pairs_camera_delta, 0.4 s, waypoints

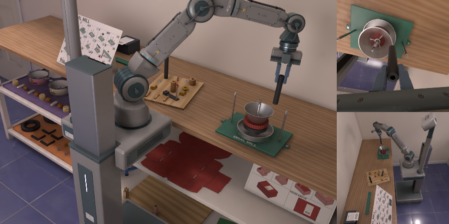R 445 -128 1449, -9 92 38, 96 19 -22, 21. Base. Camera 929, 4 -84 -53

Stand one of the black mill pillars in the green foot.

position x=+29 y=+16 z=-34 rotation rx=-0.1 ry=+0.4 rz=+0.2 grip=-21 | base forward=+0 left=+0 turn_left=+0.0
